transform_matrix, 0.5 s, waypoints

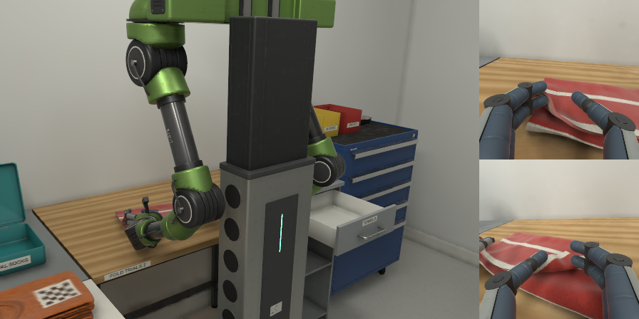R 368 -67 859, 96 25 -12, 25 -97 0, 31, tips 0 -25 146, 12 24 147, -12 23 147. L 402 127 858, 98 -13 -13, -13 -99 0, 34, tips 0 26 145, 12 -25 146, -12 -25 146. Base. Camera -925 799 1497, 73 -63 -28, -65 -76 3
right matrix: 0.118 0.253 0.960 0.368 0.030 -0.967 0.251 -0.067 0.993 -0.001 -0.122 0.859; gripper: 0.031; thumb: 0.000 -0.025 0.146; index: 0.012 0.024 0.147; middle: -0.012 0.023 0.147
left matrix: 0.125 -0.133 0.983 0.402 -0.016 -0.991 -0.132 0.127 0.992 0.001 -0.126 0.858; gripper: 0.034; thumb: 0.000 0.026 0.145; index: 0.012 -0.025 0.146; middle: -0.012 -0.025 0.146
base: 0.000 0.000 0.000

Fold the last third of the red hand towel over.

right matrix: 0.349 0.324 0.879 0.326 0.124 -0.946 0.300 -0.067 0.929 0.004 -0.370 0.860; index: 0.012 0.023 0.147; middle: -0.012 0.024 0.146
left matrix: 0.377 -0.021 0.926 0.361 -0.013 -1.000 -0.017 0.131 0.926 -0.006 -0.378 0.860; index: 0.012 -0.026 0.146; middle: -0.012 -0.025 0.147
